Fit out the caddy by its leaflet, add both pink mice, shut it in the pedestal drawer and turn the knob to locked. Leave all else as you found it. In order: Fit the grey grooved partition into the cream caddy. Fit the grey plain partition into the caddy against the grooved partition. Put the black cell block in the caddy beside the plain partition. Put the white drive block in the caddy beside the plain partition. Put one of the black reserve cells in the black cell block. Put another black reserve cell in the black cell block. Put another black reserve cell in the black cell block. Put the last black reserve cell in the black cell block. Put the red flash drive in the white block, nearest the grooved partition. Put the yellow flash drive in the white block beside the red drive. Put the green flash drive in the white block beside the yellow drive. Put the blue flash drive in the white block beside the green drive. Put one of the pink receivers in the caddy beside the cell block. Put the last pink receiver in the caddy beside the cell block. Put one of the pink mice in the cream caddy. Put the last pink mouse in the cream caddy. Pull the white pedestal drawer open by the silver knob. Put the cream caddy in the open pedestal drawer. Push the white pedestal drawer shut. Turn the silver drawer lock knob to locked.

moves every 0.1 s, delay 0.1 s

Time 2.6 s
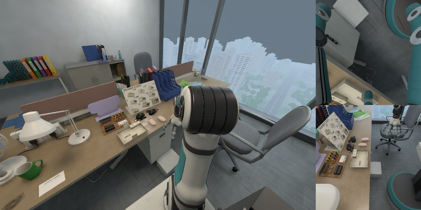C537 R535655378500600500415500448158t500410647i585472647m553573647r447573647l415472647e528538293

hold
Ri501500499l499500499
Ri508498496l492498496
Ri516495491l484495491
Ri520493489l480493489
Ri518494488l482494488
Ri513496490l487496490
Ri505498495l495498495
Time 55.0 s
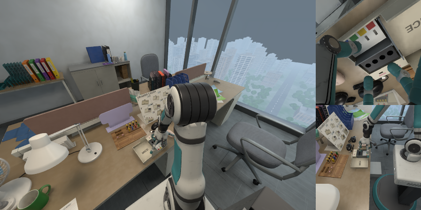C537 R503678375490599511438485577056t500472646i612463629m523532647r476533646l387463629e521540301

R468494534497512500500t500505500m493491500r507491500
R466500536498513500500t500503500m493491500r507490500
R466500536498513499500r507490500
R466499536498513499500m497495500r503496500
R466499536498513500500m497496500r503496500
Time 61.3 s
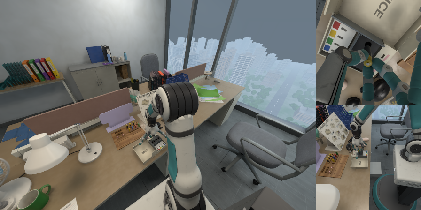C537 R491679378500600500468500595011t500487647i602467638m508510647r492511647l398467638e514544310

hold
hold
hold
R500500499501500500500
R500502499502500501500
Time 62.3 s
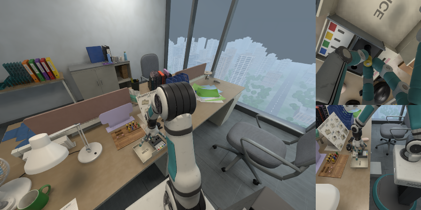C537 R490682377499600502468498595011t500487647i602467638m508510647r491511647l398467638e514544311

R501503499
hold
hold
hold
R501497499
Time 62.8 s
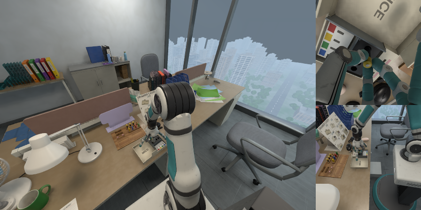C537 R490683377499600502468498595011t500487646i602467638m507510647r491511646l399467638e514545312

R501494499499500501500
R500495500498500501500
R500498500498500501500
R500499500498500501500
hold
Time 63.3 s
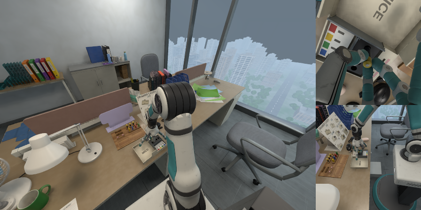C537 R490682377498600499468500595011t500487646i602467638m507510647r491511646l399467638e514544311

R501499499
hold
hold
hold
R501499500501500500500
R501499499502500499500
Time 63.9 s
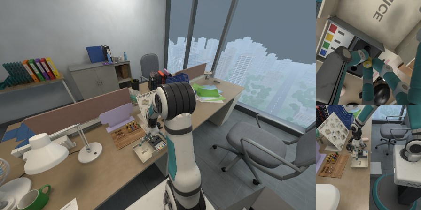C537 R490682377498600499468500595011t500487646i602467638m507510647r491511646l399467638e514545312

R500500499502500499500
R500501499m498497498
R501502499r502498500
R501502499
R501502500
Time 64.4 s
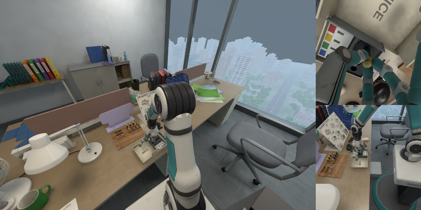C537 R490683377499600501468499595011t500487646i602467638m507510647r491511647l399467638e514545312

R501502500
R501502499
Rr503497498
hold
hold
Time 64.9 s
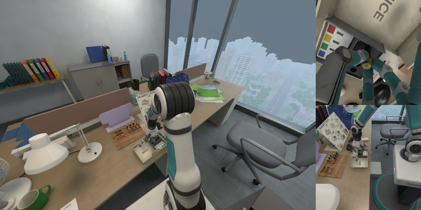C537 R490683377499600501468499595010t500487646i602467638m507509647r491512648l399467638e514545312

R501497499501500499500
R501494499501500498500
R500495499502499497500m498498499r503496497
R499497500503500497500
R499499499503500497500
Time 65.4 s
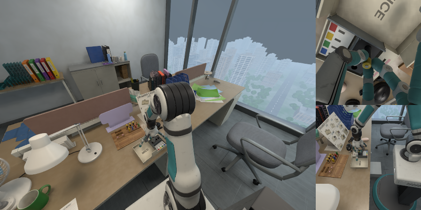C537 R490682377502600503468498595010t500487646i602467638m507509647r491512647l399467638e513544311

R500499499502500497500
R501499500501500498500
R501499500501500499500
hold
hold
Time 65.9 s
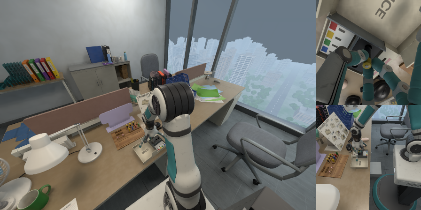C537 R490682377506600506468496595010t500487646i602467638m507509647r491512647l399467638e512544310

hold
R501499499499500501500
R501500499499500502500
hold
R501501500500500501500
R501502500t500503499m499499499r502495497
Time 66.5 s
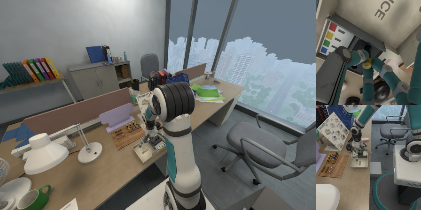C537 R490682377504600505468496595010t500487646i602467638m507509647r491512647l399467638e513544310

R501502499
R501503499
R501503499
hold
hold
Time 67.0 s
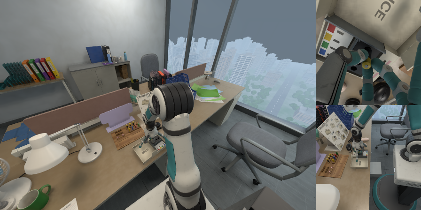C537 R490684377504600505468496595010t500486647i602467638m507509646r491510646l399467638e512545311

hold
R501497500499500500500
R501494500498500500500
R501495500497500500500
R501498500497500500500
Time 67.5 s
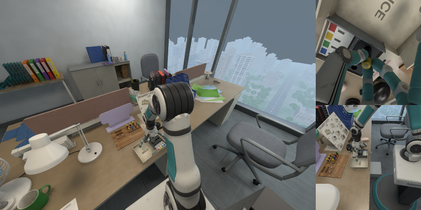C537 R490682377504600503468498595011t500486647i602467638m507509647r491510646l399467638e513545311

R501500501497500499500
R501500501496500499500
R500499501496500500500
R501499500497500500500
R501499500498500500500
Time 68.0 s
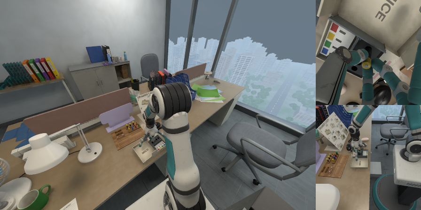C537 R490683377505600496468505595011t500486647i602467638m507509647r491510646l399467638e512546314

hold
hold
Rt500505498m500499500r502497499
R500500500
hold
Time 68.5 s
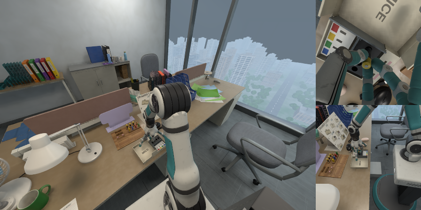C537 R490683377505600495468506594011t500487647i602467638m507510647r491511647l399467638e512546315

R501501500
R501501500
R501502500
R501502499m499499499r503495497
R501502499
